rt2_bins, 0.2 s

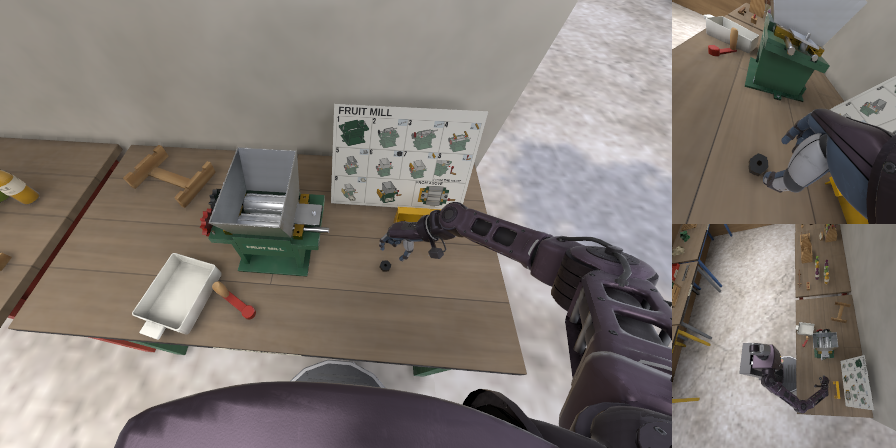R 462 -120 74, -23 12 -97, 47 88 0, 29, tips 12 11 104, 12 68 105, 6 37 62, -9 33 55, -18 33 50. Base. Head 4 58. Camera 120 3 746, 53 4 -85, 8 -100 0

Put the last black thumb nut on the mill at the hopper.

0 125 130 115 128 128 136 164 128 128 128 128 128 128 128 128 128 128 128 128 128 128 128 128 128 128 128 128
